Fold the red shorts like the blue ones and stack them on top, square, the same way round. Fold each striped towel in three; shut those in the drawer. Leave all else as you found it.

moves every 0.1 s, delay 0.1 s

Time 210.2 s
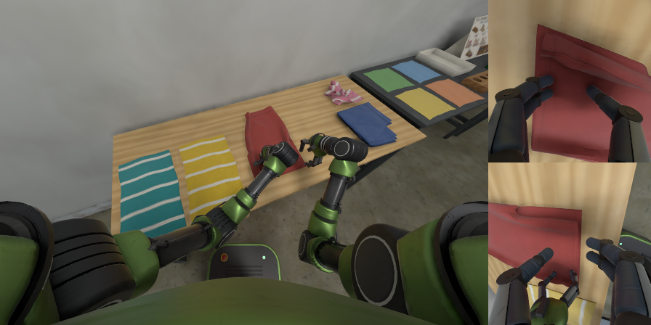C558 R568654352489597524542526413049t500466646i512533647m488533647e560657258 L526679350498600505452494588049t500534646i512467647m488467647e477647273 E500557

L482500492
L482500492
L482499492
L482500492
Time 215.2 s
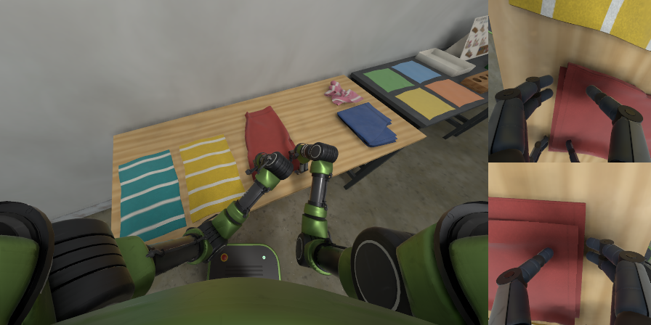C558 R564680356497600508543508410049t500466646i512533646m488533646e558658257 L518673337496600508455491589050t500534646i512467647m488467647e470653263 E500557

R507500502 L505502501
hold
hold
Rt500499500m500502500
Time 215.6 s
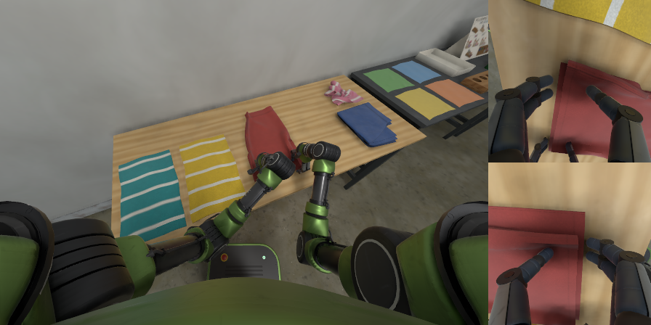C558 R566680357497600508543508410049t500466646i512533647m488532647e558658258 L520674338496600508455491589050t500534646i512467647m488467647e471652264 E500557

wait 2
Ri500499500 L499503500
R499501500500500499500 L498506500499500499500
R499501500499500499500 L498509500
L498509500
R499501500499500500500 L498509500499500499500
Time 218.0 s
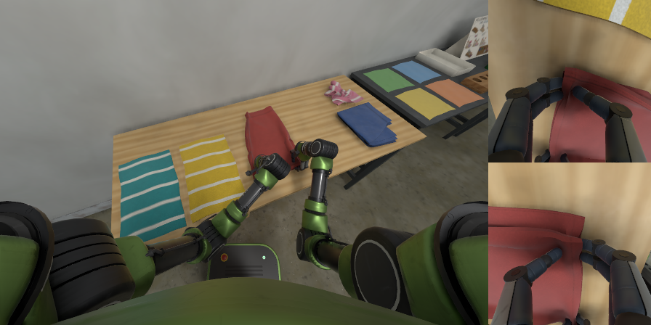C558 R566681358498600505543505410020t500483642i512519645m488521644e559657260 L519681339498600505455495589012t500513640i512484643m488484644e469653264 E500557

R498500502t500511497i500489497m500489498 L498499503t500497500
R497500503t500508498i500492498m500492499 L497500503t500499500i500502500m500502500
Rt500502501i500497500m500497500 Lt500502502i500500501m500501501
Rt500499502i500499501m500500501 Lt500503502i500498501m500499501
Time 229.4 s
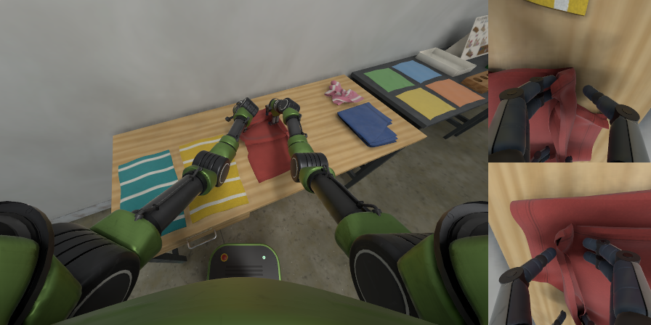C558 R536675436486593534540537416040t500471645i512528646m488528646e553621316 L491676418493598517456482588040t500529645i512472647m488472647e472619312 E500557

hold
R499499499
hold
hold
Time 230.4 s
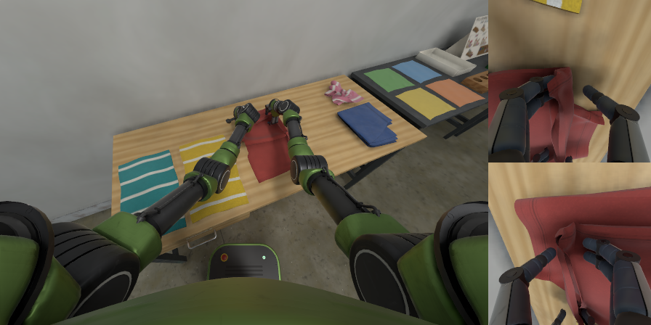C558 R536675437484591538539541418040t500471645i512528646m488528646e553623315 L491676419489596525457473586040t500529645i512472647m488472646e472622309 E500557

B505502500
Lm500500501 B506503500
B507503500
L499499499 B508503500
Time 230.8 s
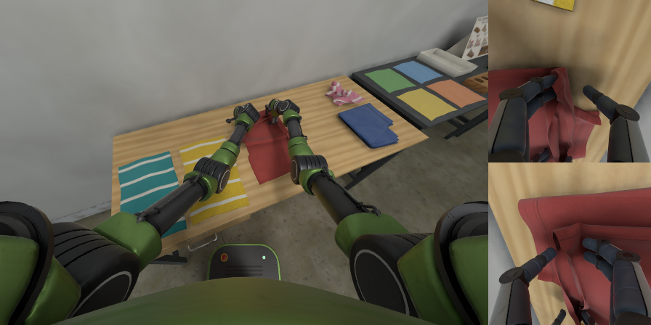C558 R536675437484591538539541418040t500471645i512528646m488528646e553623314 L491676419489596525457473586040t500529645i512472647m488472646e472622309 E500557

B508504500
B509504500
B509504500
B510504500
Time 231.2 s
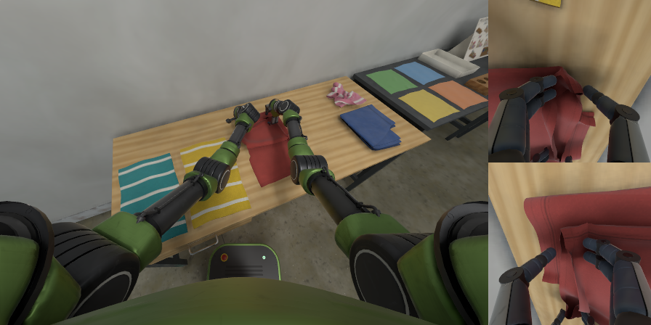C558 R536675437484591538539541418040t500471645i512528646m488528646e553623314 L491676419489596525457473586040t500529645i512472647m488472647e473622308 E500557

B510504500
B510504500
B510504500
B509504500
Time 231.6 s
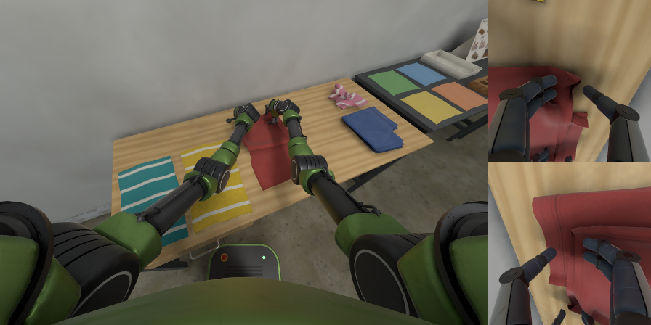C558 R536675437484591538539541418040t500471645i512528646m488528646e554623314 L491676419489596525457473586040t500529645i512472646m488472647e473622308 E500557

B509504500
B508504500
B508503500
B506502500
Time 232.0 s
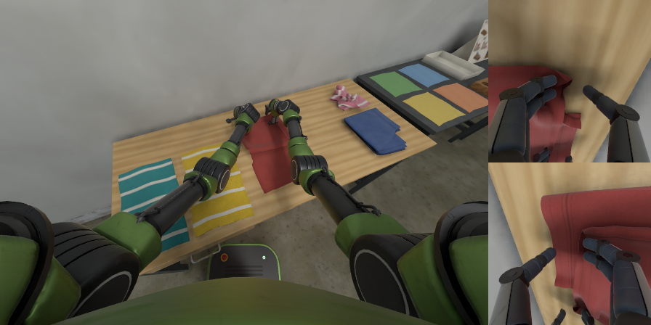C558 R536675437484591538539541418040t500471645i512528646m488528646e554623314 L491676419489596525457473586040t500529645i512472646m488472647e473622308 E500557

B506502500
R500498498 B505502500
B504502500
hold
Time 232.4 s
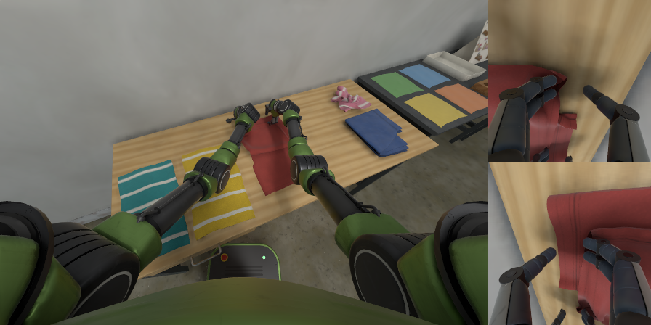C558 R536675437484591538539541418040t500471645i512528646m488528646e553623314 L491676419489596525457473586040t500529645i512472646m488472647e472622309 E500557

hold
B501501500
B504502500
B506502500
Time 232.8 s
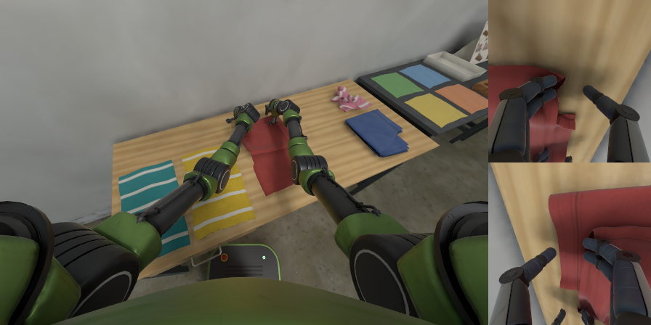C558 R536675437484591538539541418040t500471645i512528646m488528646e553623315 L491676419489596525457473586040t500529645i512472646m488472647e472622309 E500557

hold
hold
hold
hold
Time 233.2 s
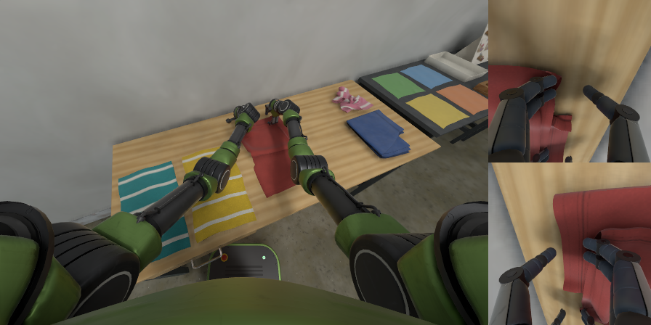C559 R536675436484591537539541417040t500471645i512528646m488528646e553623314 L491676418489596525457473586040t500529645i512472646m488472647e473622308 E500557

hold
hold
hold
R499491498t500495500i500505500m500505500 L499491499t500505500i500495500m500495500
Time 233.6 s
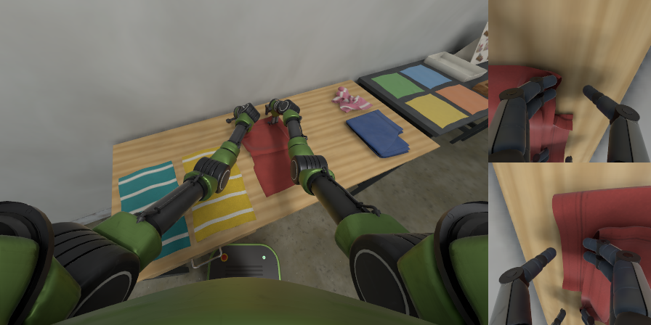C558 R536675437484591538539541418040t500471645i512528646m488528646e553623315 L491676419489596525457473586040t500529645i512472646m488472647e472622309 E500557

R500481498 L499482498
R500474498 L500474498
R501473495 L501473495
R508479480498500499500 L507479478i500499500
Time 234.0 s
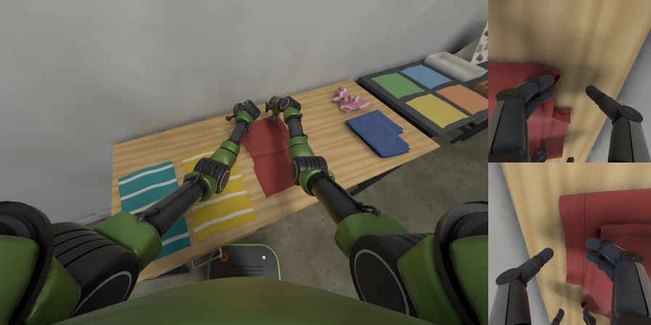C558 R536669437484591538539541418049t500466645i512533646m488533646e553623314 L491671419489596525457472586049t500534645i512468647m488468647e472622309 E500557

R516486461496500498500 L513486459499499499500
R523492446495500498500 L518490443
R526493440494500498500 L520491436
R526494439494500498500 L521492434499499500500
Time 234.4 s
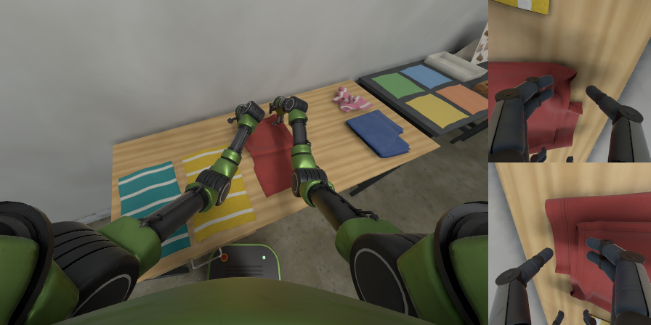C558 R541665425486593534540537416050t500466645i512533646m488533646e555632307 L495666406490596525456473586049t500534645i512468646m488467647e473630301 E500557

R526495440494500498500 L521493435
R526495440494500497500 L521494436498499499500
R526495440493500497500 L521494436498499499500
R526494439493499497500 L521493435498498499500
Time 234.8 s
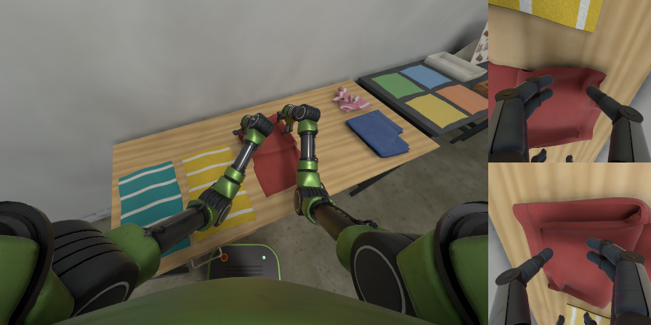C558 R550663405488595529541531414050t500466645i512533646m488533646e558642294 L503664385490597524455474585049t500534645i512468646m488467647e473641288 E500557

R526495440493499498500 L521494435
R524498443494500498500 L519497440498499499500
R522502448494500498500 L517501445497499499500
R520505451494500498500 L515503449496499499500
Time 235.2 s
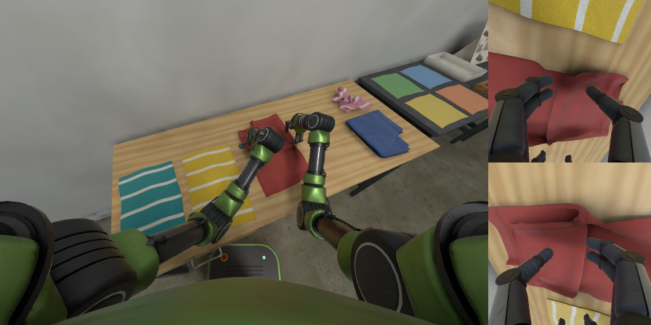C558 R559662387491597523542524412050t500466645i512533646m488533646e560649283 L510662365491597523454476585049t500534645i512467646m488467647e473647277 E500557

R520506453494500498500 L515505451496499499500
R520506453495500498500 L515505451496499499500
R520505453495500498500 L515505451497499499500
R520505453495500498500 L514505451497499499500
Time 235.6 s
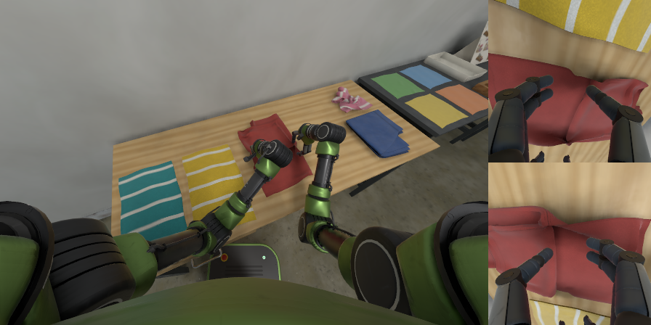C558 R566664371493598517542519411050t500466645i512533646m488533646e561653273 L515664349492598519453480586049t500534645i512468646m488467647e473650269 E500557

R519505453494500498500 L514505451497500499500
R519505453494500498500 L514505451496500499500
R519506454495499498500 L514505452496500499500
R520506454495499498500 L514505452497499498500
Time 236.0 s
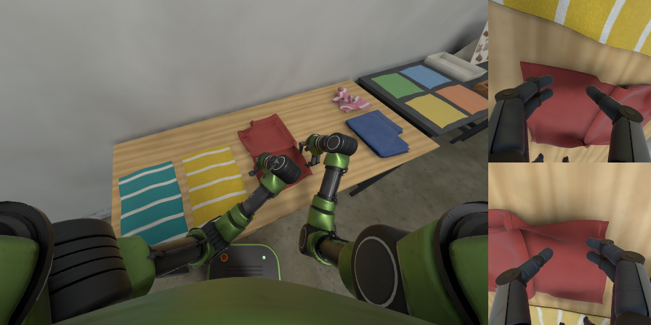C558 R573666356495599511542512410050t500466645i512533646m488533646e561656263 L520666333493598516452483586049t500534645i512468646m488467647e472652262 E500557

R519505456495500498500 L514505454497499498500
R513503468496500498500 L510503467
R506501482 L505502482
hold
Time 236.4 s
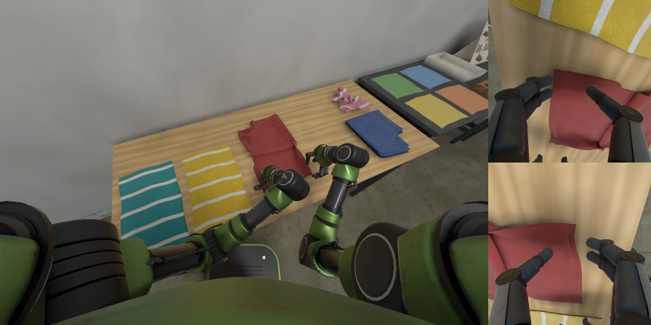C558 R579668343497600507543508410050t500466645i512533646m488533646e560658255 L524667320495599513451486586049t500534645i512468646m488467647e471654257 E500557

L499500498
hold
hold
hold
R498505503499501499500t500502500i500498500m500497500 L501506501498500499500m500501500
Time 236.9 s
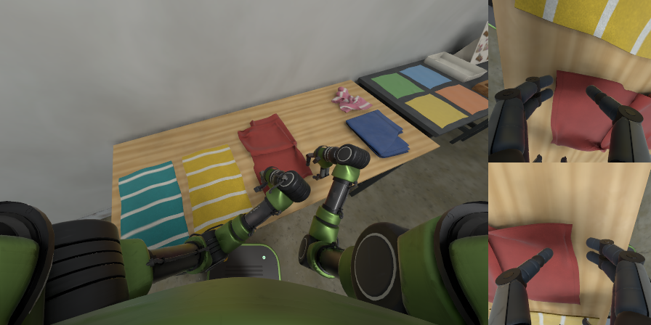C558 R579668342497600506543507410050t500466645i512533646m488533646e560658254 L525668319495599513451486586049t500534645i512468646m488467647e471654256 E500557

R496512507498501499500t500504500i500497500 L502513504495500498500t500496499i500503499m500504499
R495518511497502499500t500502500i500498500 L503518506494500497500t500498500i500502500m500502500
R494519511497502499500t500505499i500496499m500496499 L503520507493500497500t500495499i500504499m500504499
R494519511497502499500t500500501i500499500m500499500 L503520507493500497500t500501500i500499500m500500501
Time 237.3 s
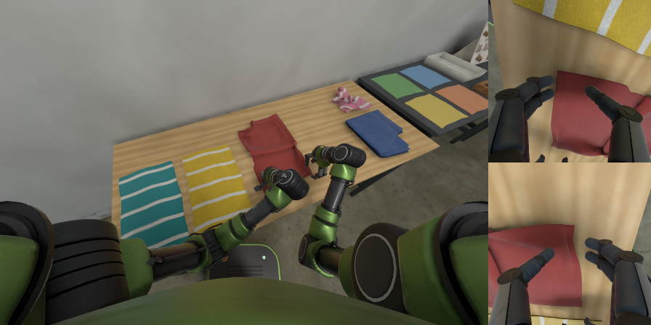C558 R579671344498600504542504409045t500469645i512531646m488531646e560658255 L525671320496600509451491587045t500532645i512469646m488470646e471654257 E500557

R494518510498502498500t500499500 L503520506494500497500t500501500i500500501m500499500
R495516507i500501501m500501501 L502516504496500498500i500499501m500499500
R497512504499501499500t500499500 L501513501
R499509501 L500510500
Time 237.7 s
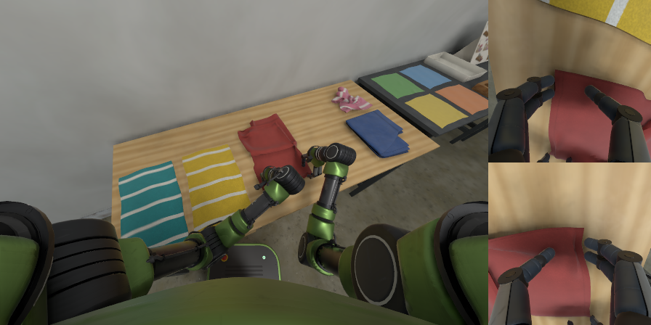C558 R577678348500600501540501408044t500469645i512530646m488530646e560658256 L527678322499600501451498587045t500532645i512469647m488470647e471653259 E500557

R499508499 L499508499
L499505499
L499503499
R499501499
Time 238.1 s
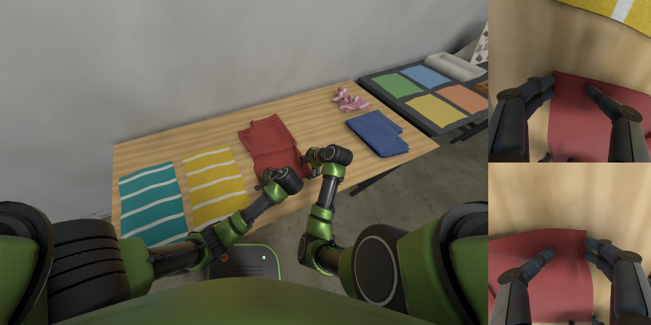C558 R577681348500600500540500408045t500468645i512531647m488530647e559658256 L527681322499600501451499587045t500532645i512469647m488470646e470654259 E500557

Lt500500501
Rm500501500
hold
Rt500502500i500498500m500498500 Lt500498500i500502500m500501500
R499501500t500505500i500495500m500495500 L498501500t500495500i500505500m500505500
R499501501 L498501501i500505500
Rt500505500i500494500m500495500 Lt500495500i500505500m500505500
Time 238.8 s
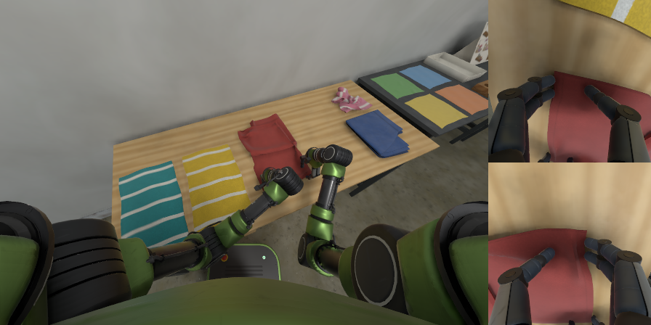C558 R577681348500600501540501408043t500469645i512530647m488529647e559658256 L527681323499600501451499587043t500531645i512471647m488471646e470654259 E500557

Rt500506499i500495499m500495499 Lt500494499i500505499m500504499
Rt500515496i500489497m500489497 Lt500485495i500511497m500511497
Rt500520493i500485495m500484495 Lt500480493i500515496m500515496
R499500499t500514495i500489497m500489497 L499501499t500486495i500511497m500511497
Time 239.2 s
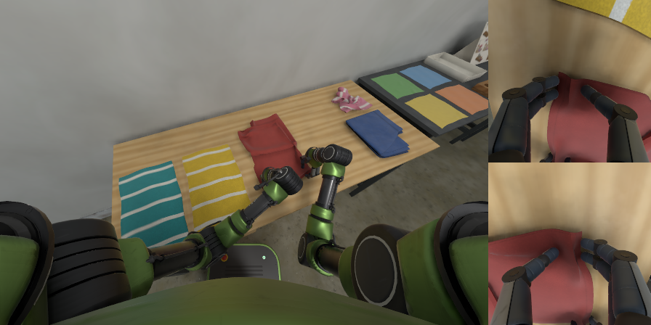C558 R577681349500600501540501408028t500477644i512523646m488522646e560658256 L527681323499600501451499587029t500523644i512478646m488477646e470654259 E500557

Rt500504500i500495500m500495500 Lt500496500i500505500m500505500
Rt500497503i500501502m500501502 Lt500503503i500499501m500499501
Rt500500502i500498501m500499501 Lt500500502i500501501m500501501
R498499500t500502500m500498500 L498500500i500502500m500502500
R498500501t500501500i500498500m500499500 L498500501i500502500m500502500
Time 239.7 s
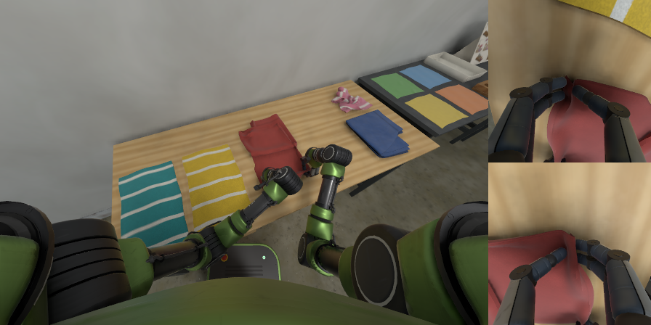C558 R577681349500600500540500408009t500487643i512514645m488513645e559658256 L527681323499600501451499587009t500512642i512487644m488486644e470654259 E500557

Rt500499501i500500501m500500501 Lt500501502i500500501m500500501
Rt500497502i500502501m500501501 Lt500503502i500499501m500499501
Ri500502501m500501501 Lt500504502i500499501m500499501
Rt500497502m500501501
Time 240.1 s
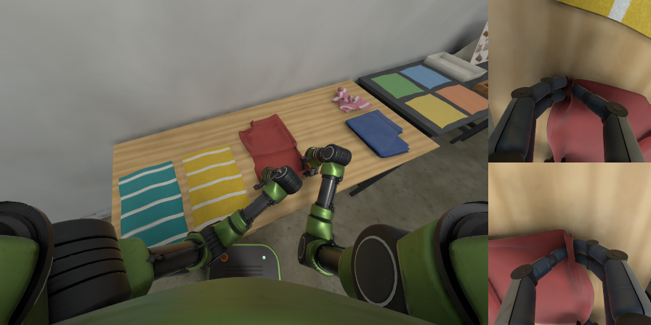C558 R576681349500600500540500408008t500488643i512513645m488513645e559658256 L526681323499600501451499587007t500511643i512487645m488487645e470654259 E500557

Li500499501m500499501
Lt500503502i500499501
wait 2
R499500500m500499500 L499501500t500501501i500501500m500500501
R499500501t500503499i500496499m500496499 Lt500496499i500504499m500504499
Rt500507497i500493498m500493498 Lt500492497i500508498m500507498
Rt500510496i500491497m500491497 Lt500491496i500508497m500508497
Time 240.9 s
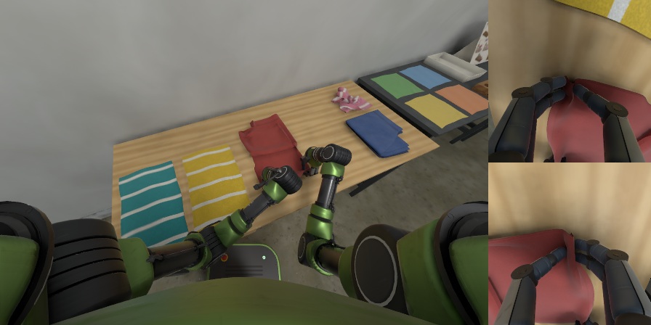C558 R576681349500600501540501408009t500487644i512514646m488513646e559658257 L526681324499600501451499587010t500513644i512487646m488486646e470654259 E500557

Rt500507497 Lt500494498
Rt500505498i500496499m500496498 Lt500497500i500503499m500505499
Rt500503499i500497500m500497499 Lt500500501i500501500m500503500
Rt500502500i500498500m500498500 Lm500502500
Rt500501500i500499500 Lt500501501m500501500
Rt500501500m500499500 Lt500502501i500500501
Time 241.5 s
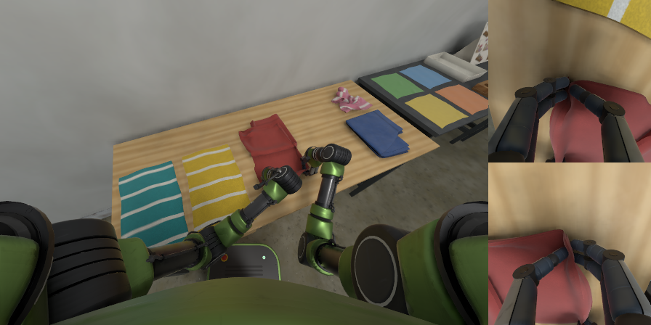C558 R576681350500600500540501408003t500490644i512510646m488510646e560658257 L526681324499600501451499587002t500509644i512491646m488490646e470654259 E500557

R499501500t500500501i500500501 Lm500500501
Rt500499501i500501500m500501500 Lt500502501i500499500
Ri500501500 Lt500502501i500499500
Rt500498501 L499501500m500499500
Lt500502501
hold
Ri500500501m500500501
Rt500502499i500497499m500496499 Lt500497499i500504499m500503499
Rt500509496i500491497m500490497 Lt500490496i500509497m500509497
Rt500517491i500485493m500485493 Lt500483491i500515493m500515493
Rt500518490i500485493m500485493 Lt500482490i500515493m500516493
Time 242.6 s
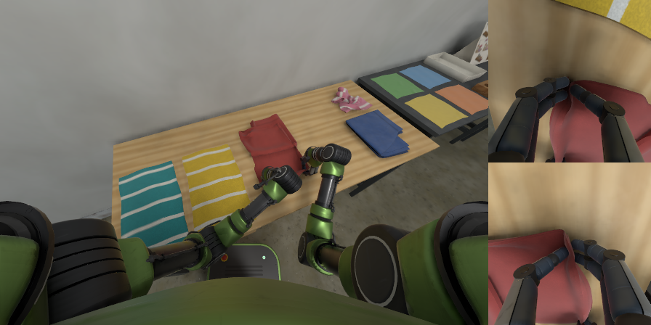C558 R576681350500600501540501408002t500491643i512510645m488509646e560658257 L526681324499600501451499587000t500508643i512492646m488491646e470654259 E500557

hold
hold
R499490500501500500500 L499489500502500501500
R499480501502500501500 L499478501504500501500
R498471503503500501500t500517491 L499469503505501502500
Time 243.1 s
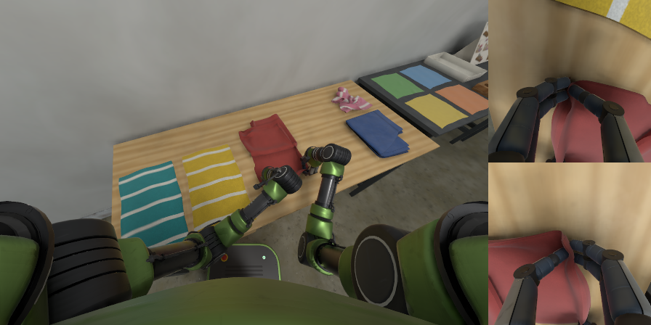C558 R576681350500600501540501408000t500491643i512508645m488509645e560658257 L526680324499600501451499587000t500506642i512493645m488493645e470654259 E500557

R498468504504500501500 L499467504506501502500
R496468506503500501500 L498467507506501503500
R495469508503500501500 L497467509506500503500
R494470511503500502500 L495468512505500503500
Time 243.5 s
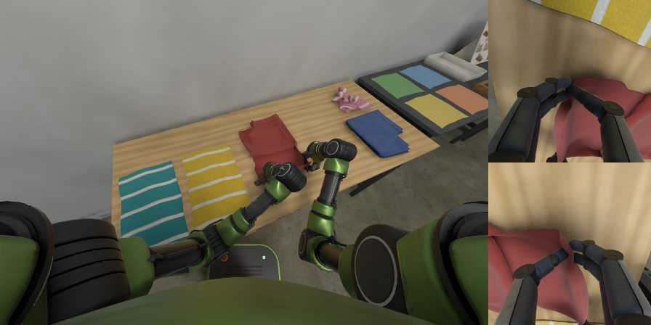C558 R576671351499600504540505408000t500491643i512508645m488509645e561657260 L526670325497600508452492587000t500506642i512493645m488493645e473653260 E500557

R494471513503500502500 L494469515504500502500
R493472515503500502500 L493470517503500501500
R492475515503500501500 L493473517
R493482511 L494481513
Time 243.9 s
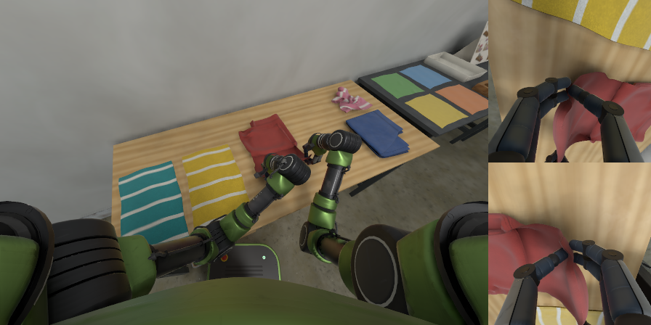C558 R574662355496600508539508408000t500491643i512508644m488509645e562655266 L524660330494599512452486587000t500506642i512493645m488493645e476650264 E500557

L496489507501500500500
hold
R499498499
hold
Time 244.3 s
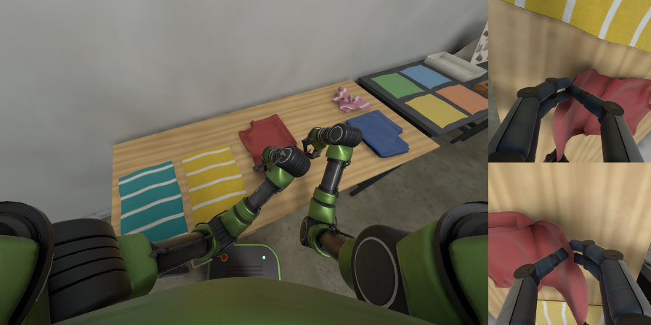C558 R572658358496599509539510409000t500491643i512508644m488509645e563654269 L523655334494599513452486587000t500506642i512493645m488493645e478649266 E500557

hold
R497492506502500501500 L497492507
R494485512 L494484514501501501500
R491480518503500501500 L491479522
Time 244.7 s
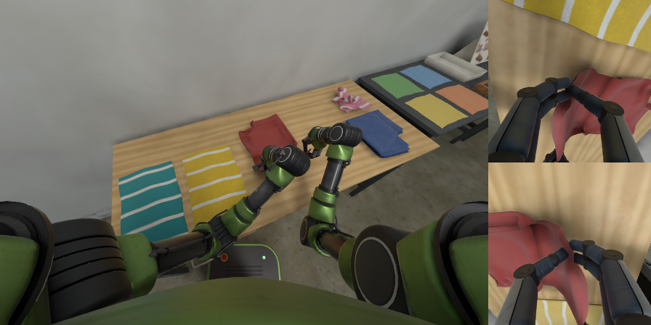C558 R572656359495599510539511409000t500491643i512508644m488509645e563654270 L523654335494599514452485586000t500506642i512493645m488493645e478649266 E500557

R490479521 L490478524
R489480523501500500500 L489479527501500500500
R488481525499500499500 L488481527
R488484526498500499500 L487483529501501500500
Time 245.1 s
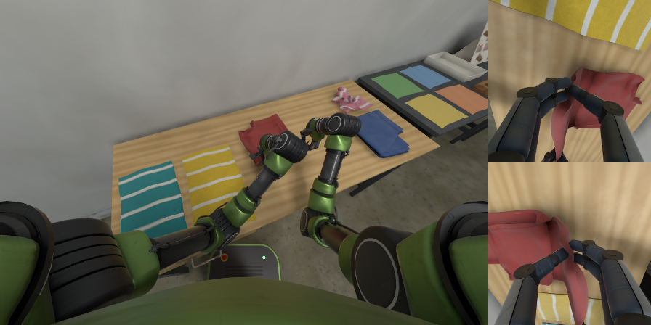C558 R569650366495599512539513409000t500491643i512508644m488509645e563651277 L520647343493599514453484587000t500506642i512493645m488493645e480646272 E500557

R487486526498500499500 L486485529
R487488527498500499500 L485487531500501500500
R487489527498500499500 L485489531498500499500
R486491528498500499500 L485492532497500498500
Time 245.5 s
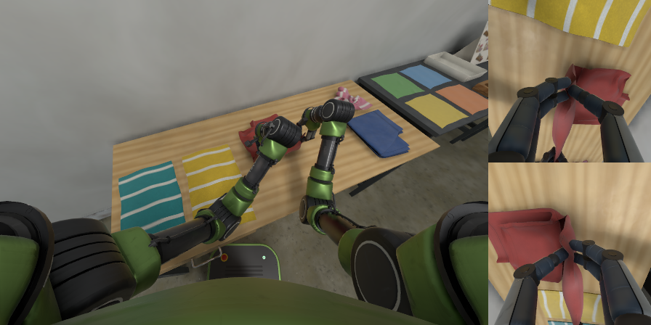C558 R565646375496600509539510409000t500491643i512508644m488509645e563647287 L515643353493599514454484587000t500506642i512493645m488493645e481643278 E500557

R486493528498500499500 L484494532497500498500
R486496529498500499500 L484496532497500498500
R487497529498500499500 L485498532496501498500
R487500528498500498500 L485500532496501498500
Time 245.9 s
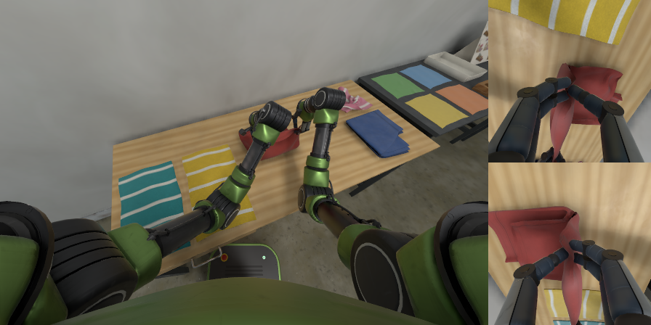C558 R561644385497600506539506408000t500491643i512508644m488509645e561641295 L511641364495599510453489588000t500506642i512493645m488493645e480639286 E500557

R487502528498500498500 L485502532496501498500
R487504527498500499500 L485505532496500498500
R487505527498500499500 L485506531497500498500
R487507526 L485509530497500498500
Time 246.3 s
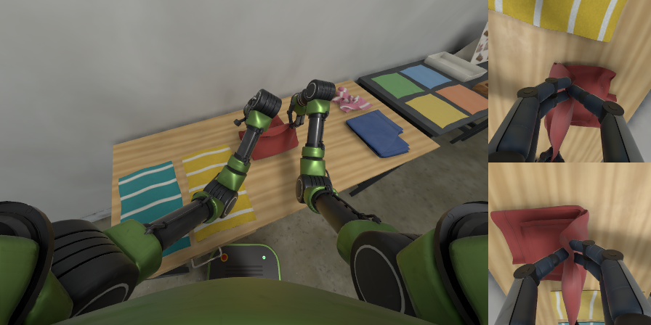C558 R557645394499600502540503408000t500491643i512508644m488509645e559636302 L506642375497600505454495589000t500506642i512493645m488493645e478635293 E500557

R487509525499500499500 L486511529497501498500
R488512524499500499500 L487513527497501498500
R489513523 L487515526497501498500
R490515521 L488517525497500498500
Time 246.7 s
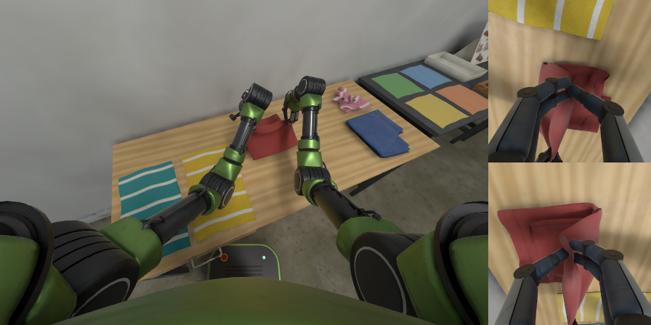C558 R553649403500600500540500408000t500491643i512508644m488509645e557631308 L502646384499600500454499589000t500506642i512493645m488493645e476631299 E500557

R490516520 L488519523
R491518518501500500500 L490520522498500499500
R492519517502500500500 L490522520498500499500
R493521515 L491522518498501499500
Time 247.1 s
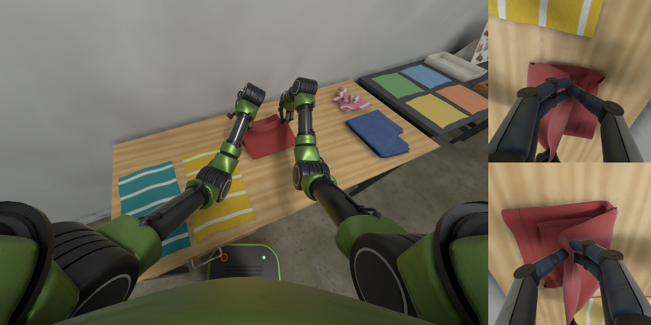C558 R550655410500600500540500408000t500491643i512508644m488509645e556627311 L498653392501600497454503589000t500506642i512493645m488493645e473628303 E500557

R493522513 L492524515498501498500
R494523511502500501500 L493525513
R495523509 L494526511498500499500
R496524507 L495527509498500499500
